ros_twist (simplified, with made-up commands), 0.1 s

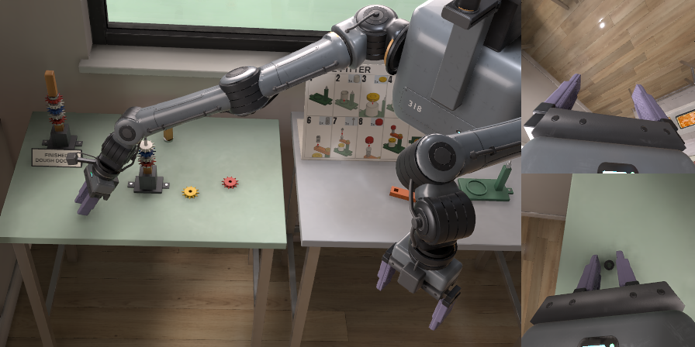R 657 -628 18, 46 -24 -85, -46 -89 0, 30. L 593 245 461, 0 0 -100, 0 100 0, 94. Base. Camera 1263 458 1390, -54 -44 -72, -69 72 7

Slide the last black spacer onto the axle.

right_twist: {linear: {x: 0.000, y: 0.000, z: 0.000}, angular: {x: 0.00, y: 0.00, z: 0.00}}
right_gripper: {position: 0.013}
left_twist: {linear: {x: 0.000, y: 0.000, z: 0.000}, angular: {x: 0.00, y: 0.00, z: 0.00}}
left_gripper: {position: 0.094}
cmd_vel: {linear: {x: 0.000, y: 0.000}, angular: {z: 0.00}}
